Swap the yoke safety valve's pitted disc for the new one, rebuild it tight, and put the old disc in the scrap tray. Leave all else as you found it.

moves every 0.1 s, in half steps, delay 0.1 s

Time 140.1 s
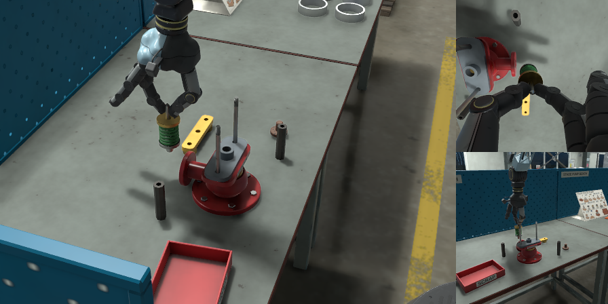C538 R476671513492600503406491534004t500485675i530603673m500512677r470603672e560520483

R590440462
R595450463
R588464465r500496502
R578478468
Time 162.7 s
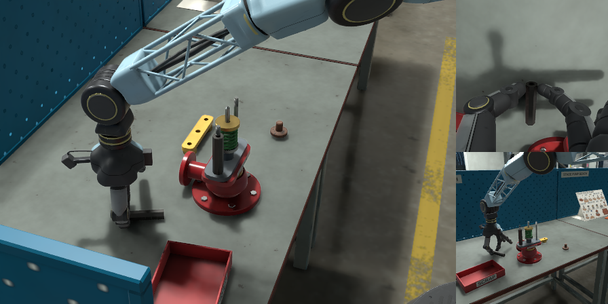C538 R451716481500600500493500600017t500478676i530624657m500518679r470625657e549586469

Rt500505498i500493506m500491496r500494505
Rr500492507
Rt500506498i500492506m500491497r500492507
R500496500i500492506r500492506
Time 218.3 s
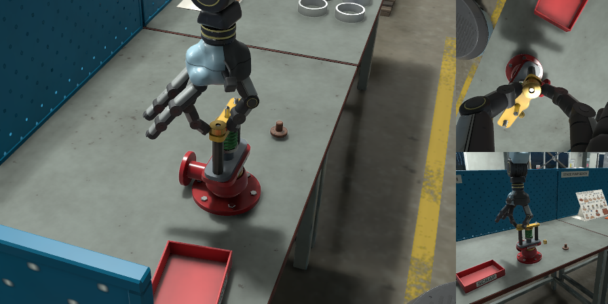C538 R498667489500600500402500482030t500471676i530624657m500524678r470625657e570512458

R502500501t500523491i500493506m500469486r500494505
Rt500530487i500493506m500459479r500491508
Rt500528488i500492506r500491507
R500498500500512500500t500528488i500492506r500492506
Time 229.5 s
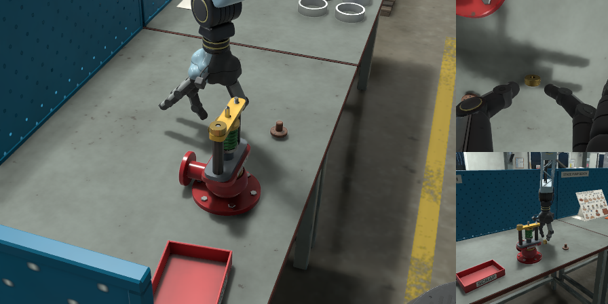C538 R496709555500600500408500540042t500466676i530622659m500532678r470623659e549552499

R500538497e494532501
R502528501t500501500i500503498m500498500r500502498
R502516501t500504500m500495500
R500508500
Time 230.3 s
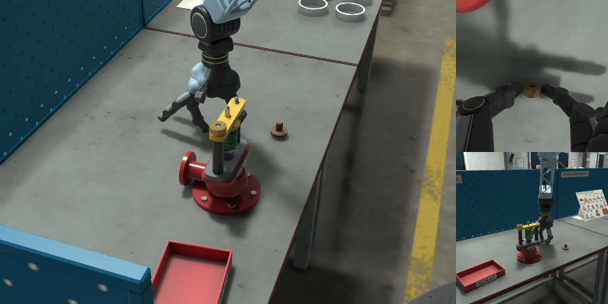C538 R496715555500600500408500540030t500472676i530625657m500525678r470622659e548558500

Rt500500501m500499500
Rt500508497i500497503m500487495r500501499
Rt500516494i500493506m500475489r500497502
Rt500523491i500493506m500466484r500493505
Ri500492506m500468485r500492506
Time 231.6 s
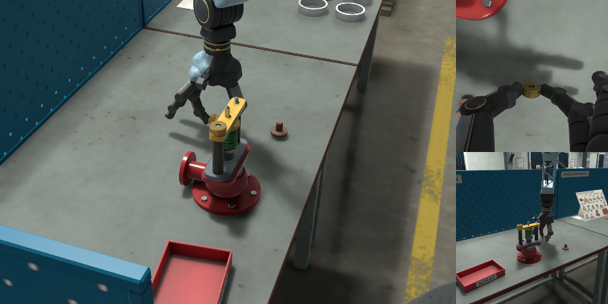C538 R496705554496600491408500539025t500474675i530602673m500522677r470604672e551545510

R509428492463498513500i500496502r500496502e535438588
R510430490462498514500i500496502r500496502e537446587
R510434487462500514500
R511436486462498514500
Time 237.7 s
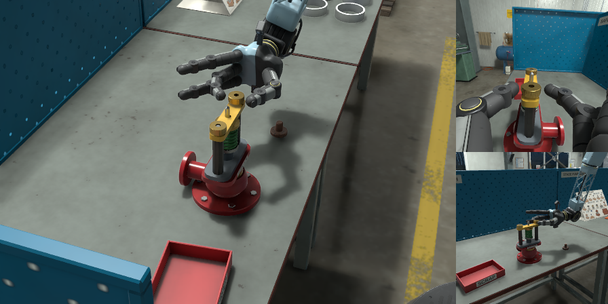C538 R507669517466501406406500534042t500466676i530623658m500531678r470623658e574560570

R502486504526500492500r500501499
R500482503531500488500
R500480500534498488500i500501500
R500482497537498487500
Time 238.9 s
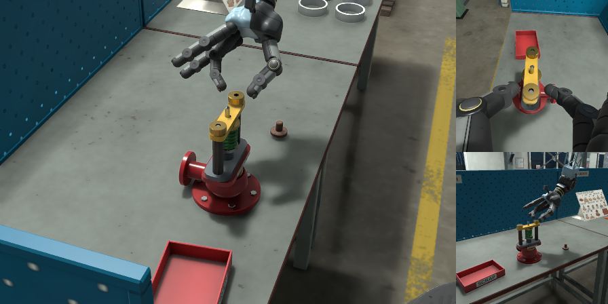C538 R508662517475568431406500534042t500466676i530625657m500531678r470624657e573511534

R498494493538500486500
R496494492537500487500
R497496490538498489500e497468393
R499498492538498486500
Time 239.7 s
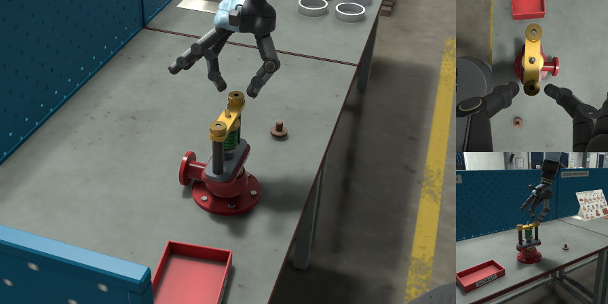C538 R507661515491596474406500534042t500466676i530625657m500531678r470624657e571501494

R498506493536500489500
R498506496530498490500
R499506494522498491500
R500506497514500495500
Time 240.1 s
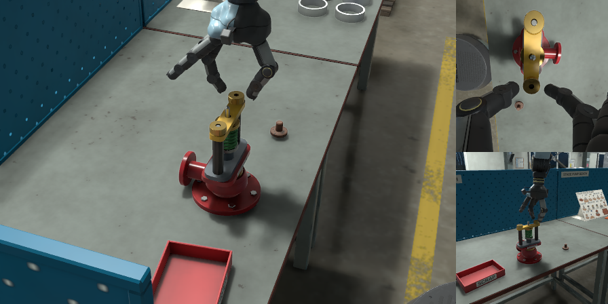C538 R507662515498600496406499534042t500466676i530625657m500531678r470624657e571504476

R502502501507500498500
hold
hold
hold
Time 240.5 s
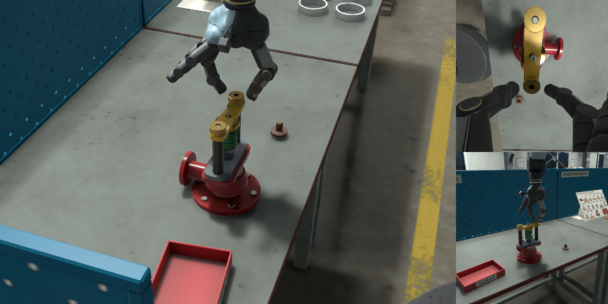C538 R507663514500600500406500534042t500466676i530625657m500531678r470624657e571505473

hold
R502504501500486500500t500501500m500499500
R502508501500474500500i500499501m500498500
R500510503500466500500t500505499i500497503m500493498r500496504
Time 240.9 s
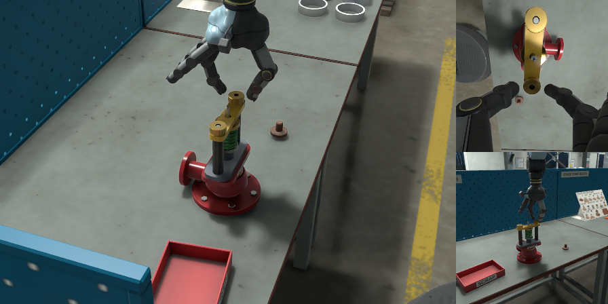C538 R507663514500600500404500528042t500466676i530625657m500531678r470624657e570505475

R500510503500466500500t500499500i500499500m500501500r500501500
R500508500500466500500t500503499i500499500m500496499r500499501
R500506500500466500500t500500501i500502498m500502502r500501499
R500506500500466500500m500501501r500502498
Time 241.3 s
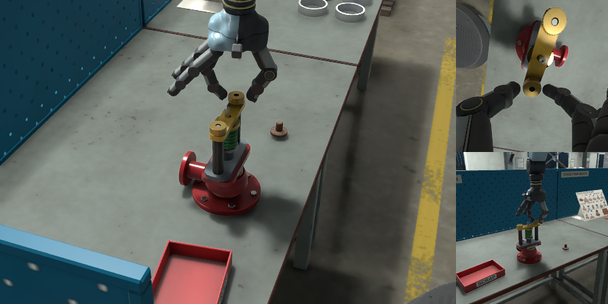C538 R507665515500600500400500504037t500468675i530623658m500528677r470623659e570505479

R500506500500468500500m500501501r500503497
R500504500500476500500t500503500m500496500
R500502500500486500500t500505500m500495500
Rt500505500m500495500
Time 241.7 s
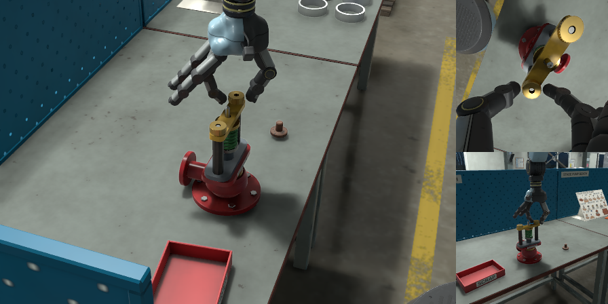C538 R507666514500600500401500484035t500469676i530625657m500527678r470622660e570504482

Rt500505500m500495500r500503497
Rt500505500m500499500
R502500501500506500500t500502499i500499501m500496499
R502502501500536500500t500505498i500495504m500491497r500501499
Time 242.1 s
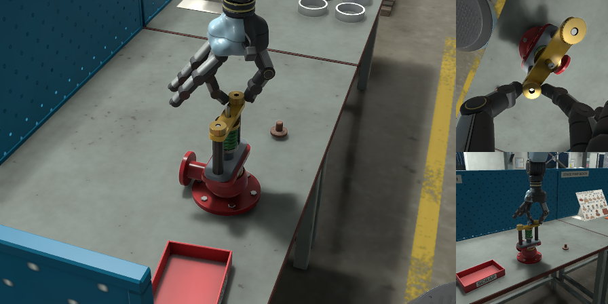C538 R507666515500600500402500483028t500473676i530625657m500525678r470621660e570504482

R500502500500570500500t500508497i500493506m500485495r500496503
R500500500500590500500t500509497i500493506m500484495r500493506
R500500500500586500500t500509497i500492506r500492506e496518452
R500500500500556500500i500492506r500495504
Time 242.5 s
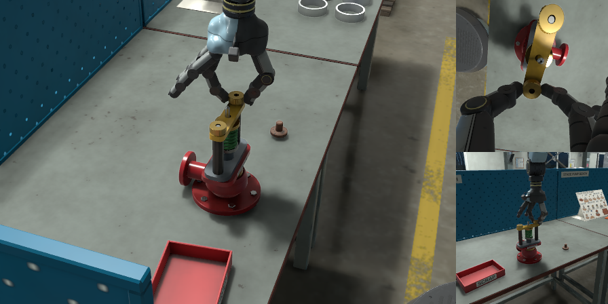C538 R507667515500600500405500531026t500474676i530618662m500523678r470614666e569507474

Ri500492506m500485495r500496503
Ri500492505r500495503
Ri500492505r500497502
Rt500507498i500495503m500489497r500499501
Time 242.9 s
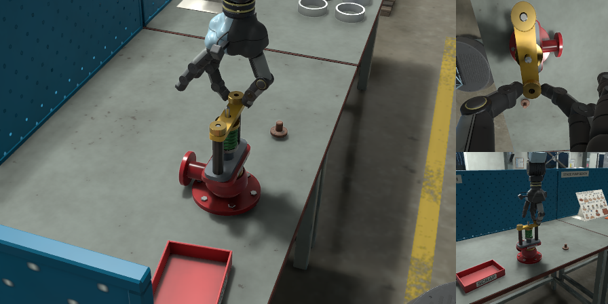C538 R507667515500600500412500547026t500474676i530608669m500523678r470608670e569508473

Rt500502499i500502499m500496499r500502499
R502500501t500499500i500505497m500501500r500502499
Ri500505497
Rt500499500m500501500
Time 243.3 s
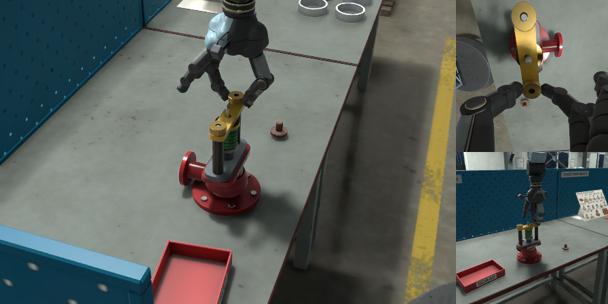C538 R507667515500600500411500546029t500473676i530609669m500525678r470609670e569508473

Rt500499500
Rt500497500m500503500
Rt500495500m500504500
Rt500497500
R500500500i500506495r500507495
Ri500510492r500510492
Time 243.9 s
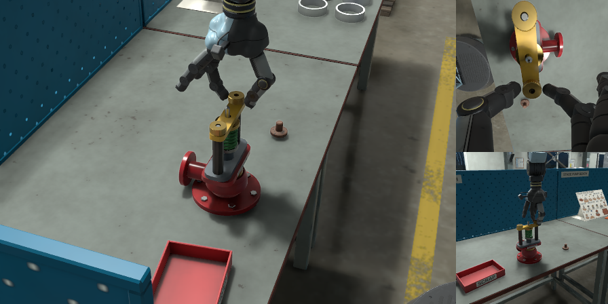C538 R507667515500600500411500546037t500469676i530611667m500529678r470610669e569508473

R500500500500492500500i500511491r500508494
R500500500500486500500i500509493r500505496
R500498500500482500500t500499500r500505496
R499494502500482500500r500505496
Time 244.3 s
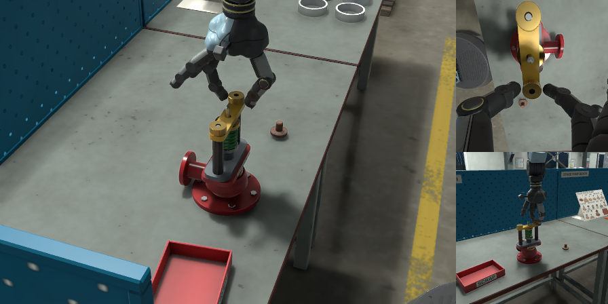C538 R507667515500600500408500539037t500469676i530623658m500529678r470615665e569508474

R490494510500488500500i500501499r500505496
R479496512r500505496
R470500490r500505495
R473500463r500505495e497512473
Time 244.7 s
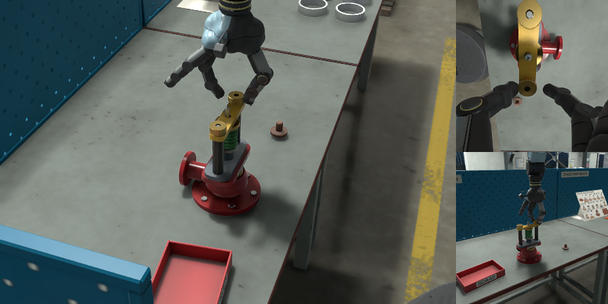C538 R504666515501600500406500534044t500462677i530624657m500529678r470621661e568508475

R506502452499500502500t500507499e510494470
R545502466t500508499
R550500500t500503500
R531498533
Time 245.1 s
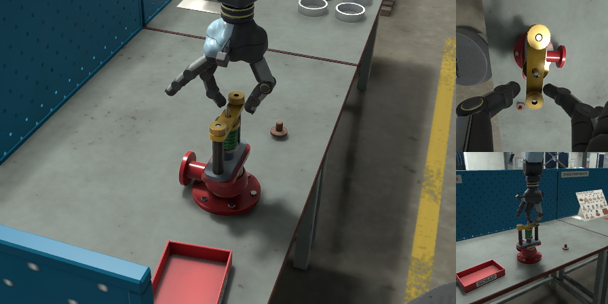C538 R509666509500600500406500534038t500469676i530624657m500530678r470620661e571506472

R521502553t500499500
R523502559
R494500552m500491498
R453498533m500492498
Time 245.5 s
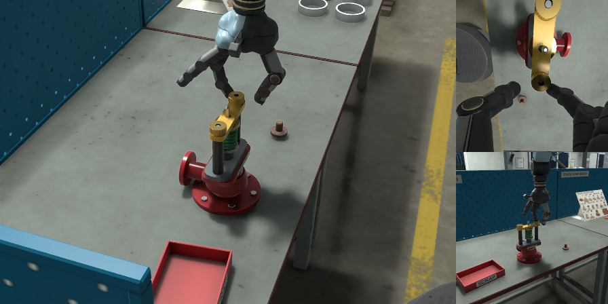C538 R511666519500600500406500534040t500468676i530624657m500531678r470620661e570505479

R448502499m500498500e483528485
R471502469m500501500e494516468
R482498447
R477500441t500505499m500501500
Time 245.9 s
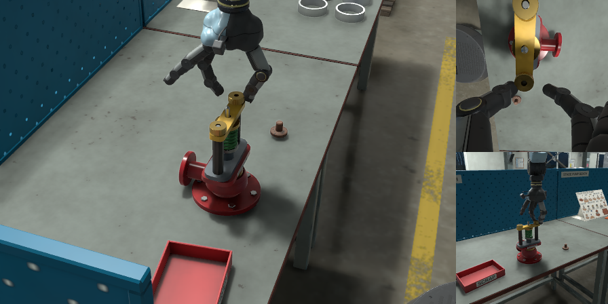C538 R505666516500600499406500534044t500462677i530624657m500529678r470620661e568509475

R505502449t500507499
R545500466t500507499
R553498499t500503499
R531498533t500501500
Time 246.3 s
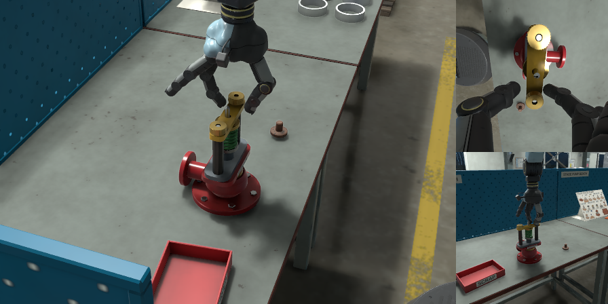C538 R509666509499600500406499534038t500469676i530624657m500530678r470620661e570505472

R520502554t500499500
R522502561m500494499
R494500552m500491499e488514523
R453498533m500492499
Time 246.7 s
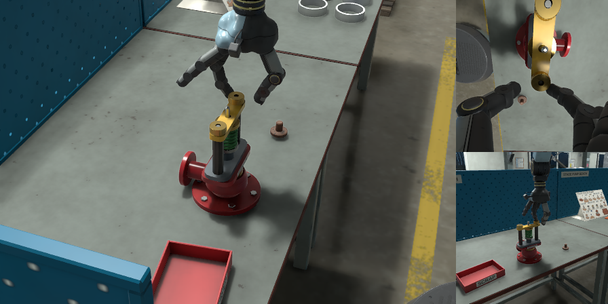C538 R511666520499600500406500534039t500468676i530624657m500531678r470620661e569505479

R450502498m500498500
R473502470m500501500
R481498449
R477500441t500504499
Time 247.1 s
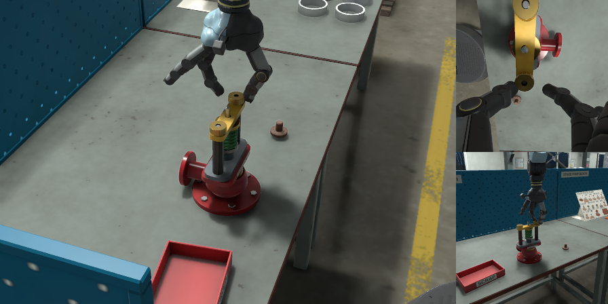C538 R505666516500600499406501534043t500463677i530624657m500529678r470620661e568509476

R504502448t500507499
R547502467t500507499
R553498502t500503500
R531496533t500501500e505488516
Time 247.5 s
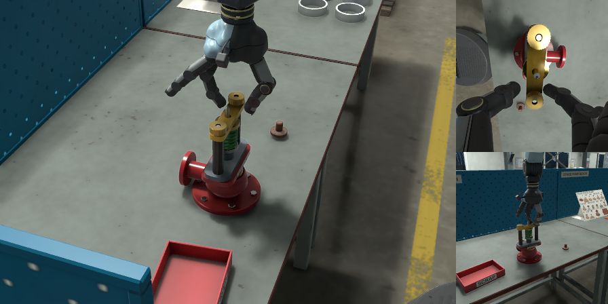C538 R509666509499600500406499534039t500469676i530624657m500531678r470620661e571505472

R519502551t500499500
R522502558m500494499
R494500552m500491498
R454498536m500491498
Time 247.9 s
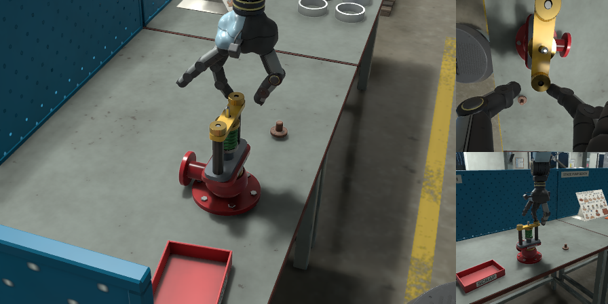C538 R511666519500600500406500534039t500468676i530624657m500531678r470620661e570505479

R450502500m500497500
R472502467m500501500
R482498447m500502501
R477500441t500504499
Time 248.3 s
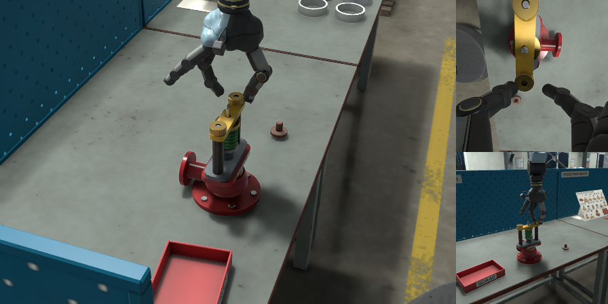C538 R505666516500600499406501534043t500462677i530624657m500529678r470620661e568509476

R505502449t500507499e511492461
R547500467t500507499
R553498502t500503500
R525498531t500501500
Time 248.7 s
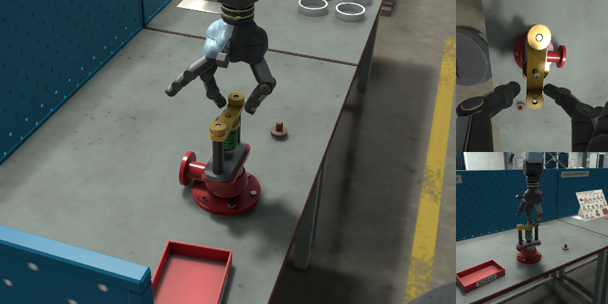C538 R509666509499600500406499534039t500469676i530624657m500531679r470620661e570506472

R494502538t500499500
R486502529m500495499
R489500514m500495499
Rm500498499
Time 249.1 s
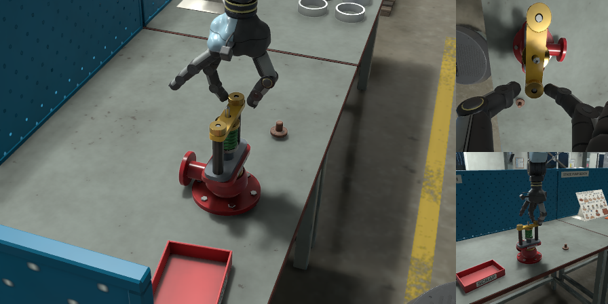C538 R508667515500600500406500534038t500468676i530624657m500530678r470620661e569507475

Rm500500499
Rm500501500
R499498502
R488498509
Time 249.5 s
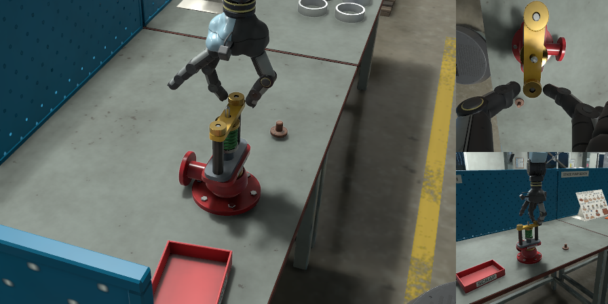C538 R507667515500600500406500534038t500468676i530624657m500530678r470620661e569507475

R477498511
R470500490
R475500464
R507500453t500507499
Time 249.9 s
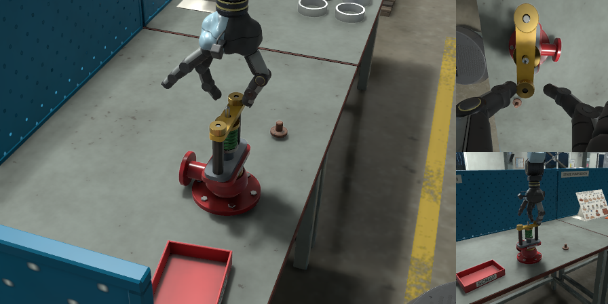C538 R503666513500600499406500534044t500463677i530624657m500530678r470620661e568509474

R545500466t500507499e522476477
R550500502t500503500
R529498531t500501500
R519502551t500499500
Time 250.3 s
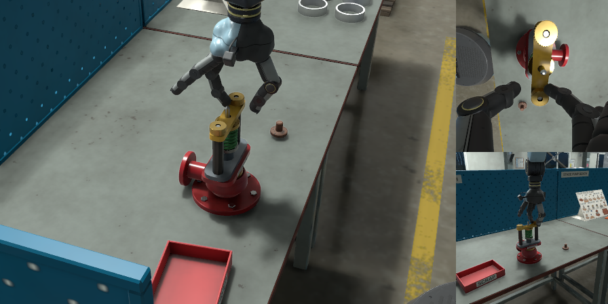C538 R510666511499600500406499534043t500469676i530624657m500535679r470620661e570505473

R523502559t500499500m500494499
R494500552m500491499
R453498533m500492499
R448502499m500498500
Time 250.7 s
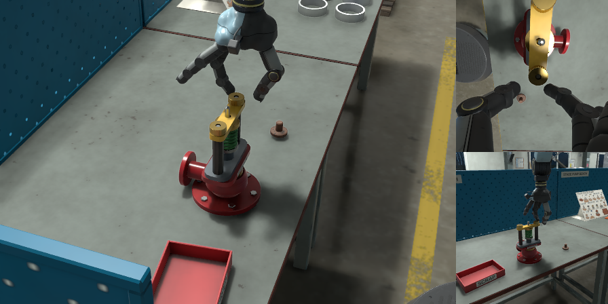C538 R508666521500600499406500534037t500468676i530624657m500529678r470620661e568507480

R471502469m500501500
R481498449e501510458
R477500441t500505499
R504502448
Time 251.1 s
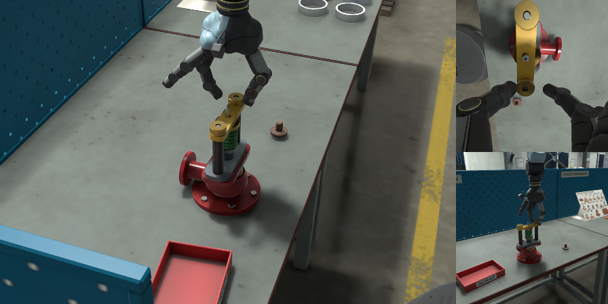C538 R503667513500600500406500534043t500463677i530624657m500529678r470620661e568510473

R545500466t500508499
R553498502t500503500
R531498533t500501500
R519504551t500499500
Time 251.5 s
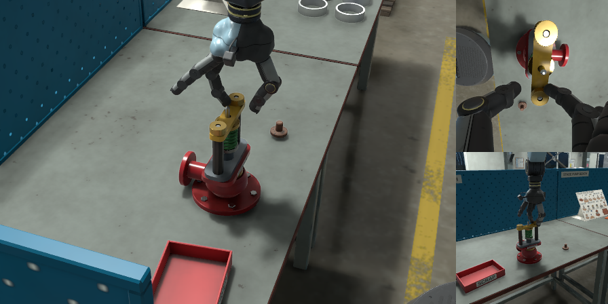C538 R510666511499600500406499534042t500469676i530624657m500535679r470620661e570505474

R522502558m500494499
R495498551m500492498
R455498534m500492498e478528509
R448502499m500498500
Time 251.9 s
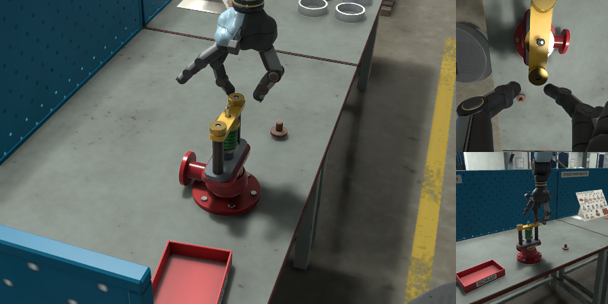C538 R508666521500600499406500534037t500468676i530624657m500529678r470620661e568507480

R471504469m500501500
R482498447
R477500441m500501500
R504502448t500507499
